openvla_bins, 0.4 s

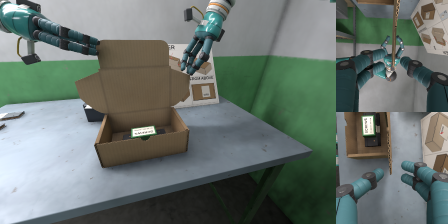R 67 -134 403, -41 85 33, -25 -45 86, 27, tips 0 -22 145, 12 23 146, -12 22 146. L -179 -159 312, 91 19 36, -24 -46 86, 23, tips 0 22 145, 12 -18 147, -12 -19 146. Base. Camera 268, 0 -88 -47

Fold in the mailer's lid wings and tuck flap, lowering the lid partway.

120 145 134 128 128 128 30 128 132 128 128 124 128 128 124 128 145 131 135 128 128 128 21 128 124 128 128 133 128 128 132 128 128 128 128
